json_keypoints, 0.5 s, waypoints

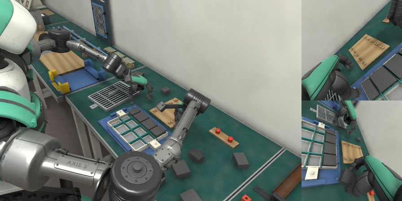R 577 -89 74, 1 1 -100, 31 95 2, 39, tips 15 19 124, 24 72 125, 7 72 125, -9 40 59, -21 40 54. L 508 148 71, 0 0 -100, -99 -11 0, 68, tips 15 -5 124, 24 -88 125, 7 -88 126, -10 -40 66, -21 -39 59. Base. Camera 215 -658 670, 32 75 -58, 92 -40 -2
{"right": {"points": [575.5, -90.6, 194.4, 567.4, -116.8, 74.0, 585.8, -61.2, 74.9], "thumb": [15.4, 18.6, 124.1], "index": [24.1, 72.1, 125.2], "middle": [6.6, 72.2, 125.0], "ring": [-9.5, 40.4, 59.2], "little": [-20.9, 39.6, 54.0]}, "left": {"points": [507.4, 148.1, 191.4, 463.8, 143.6, 71.3, 551.4, 153.0, 71.5], "thumb": [14.8, -5.2, 124.3], "index": [23.9, -88.3, 125.4], "middle": [6.8, -88.4, 125.5], "ring": [-10.2, -40.0, 66.0], "little": [-21.2, -38.9, 59.4]}, "base": [0.0, 0.0, 0.000]}

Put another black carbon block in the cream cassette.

{"right": {"points": [444.2, -64.0, 193.4, 447.0, -83.4, 73.0, 439.3, -40.4, 73.8], "thumb": [16.4, 30.6, 122.1], "index": [23.2, 66.9, 124.3], "middle": [5.6, 67.2, 124.0], "ring": [-10.4, 42.1, 56.4], "little": [-21.1, 41.0, 52.0]}, "left": {"points": [556.1, 287.1, 192.4, 514.0, 299.5, 72.4, 598.1, 272.9, 72.5], "thumb": [14.9, -5.8, 124.3], "index": [23.8, -88.5, 125.4], "middle": [6.7, -88.6, 125.6], "ring": [-10.3, -40.0, 65.3], "little": [-20.8, -38.8, 59.5]}}
